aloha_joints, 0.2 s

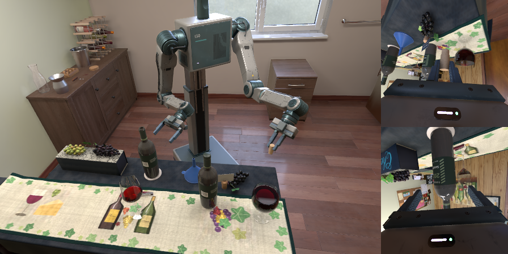R joints -20 4 126 -62 -75 67, 385 -435 192, 39 -86 -31, 91 42 0, 110. L joints 44 -12 60 35 -87 -64, 753 -34 225, 16 -71 -69, 97 25 -3, 21. Torso joints 823. Camera 1319 -657 923, -75 31 -59, 42 90 -7
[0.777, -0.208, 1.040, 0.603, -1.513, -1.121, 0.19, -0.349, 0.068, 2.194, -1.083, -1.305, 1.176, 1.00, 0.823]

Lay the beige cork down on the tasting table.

[0.681, -0.194, 1.008, 0.590, -1.381, -1.184, 0.00, -0.349, 0.066, 2.194, -1.085, -1.304, 1.176, 1.00, 0.823]
